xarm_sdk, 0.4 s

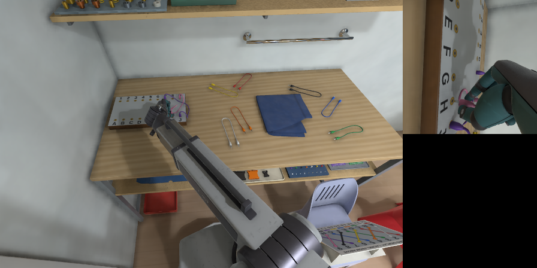R 704 266 892, 39 -57 -73, 82 58 -1, 0, tips 17 38 123, 16 61 122, 7 33 76, -8 30 68, -18 30 61. Base. Head -5 53. Camera 27 166 1606, 60 -5 -80, -8 -100 0
arm.set_servo_cartesian([704.5, 265.6, 891.7, -179.1, 43.5, 125.9])
arm.set_gripper_position(0)
arm.move_thumb(17.1, 38.4, 122.7)
arm.move_index(16.0, 61.5, 122.1)
arm.move_middle(6.8, 33.1, 76.3)
arm.move_ring(-8.4, 29.6, 68.1)
arm.move_little(-17.6, 30.4, 61.0)
base.move(0.0, 0.0, 0.0)
head.move(-4.6, 53.2)

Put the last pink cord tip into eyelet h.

arm.set_servo_cartesian([704.3, 265.3, 885.9, -179.1, 43.5, 125.9])
arm.move_thumb(17.3, 45.6, 120.4)
arm.move_index(16.8, 56.0, 121.2)
arm.move_middle(6.8, 33.1, 76.7)
arm.move_ring(-9.0, 29.7, 67.1)
arm.move_little(-16.4, 30.6, 62.0)
base.move(0.0, -0.1, 0.0)
